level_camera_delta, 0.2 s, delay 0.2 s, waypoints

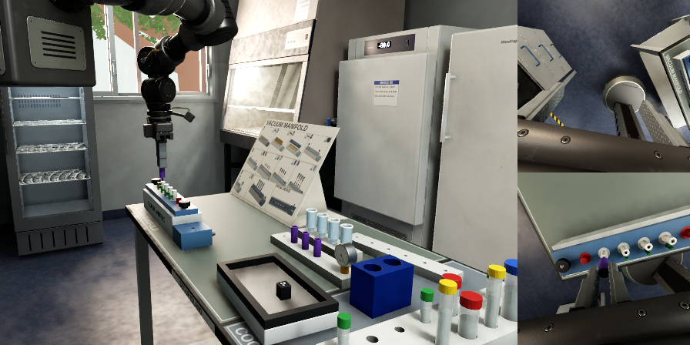R -280 205 1160, 0 100 0, 43 0 -90, 16. L -722 -90 1264, 0 100 0, 96 0 -29, 110. Base. Camera 362, 0 20 98, 100 0 0

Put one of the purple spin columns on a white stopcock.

R500504500500499500498 L500500500 B500500500
